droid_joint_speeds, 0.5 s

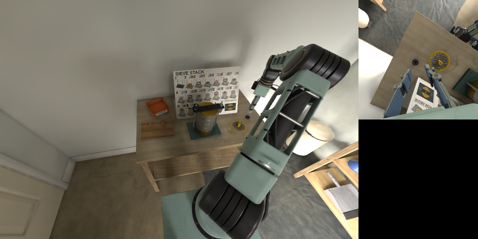R joints 51 54 18 67 -17 62 -78, 501 -418 105, 0 -1 -100, -72 69 0, 43. Torso joints 341. Base. Head -10 50. Camera -4 122 693, 63 -11 -77, -17 -98 0

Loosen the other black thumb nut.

[-0.19, -0.52, -0.13, 0.39, 0.24, 0.08, 0.96, 0.69, 0.000, 0.000, 0.000, 0.000, 0.00, 0.00]
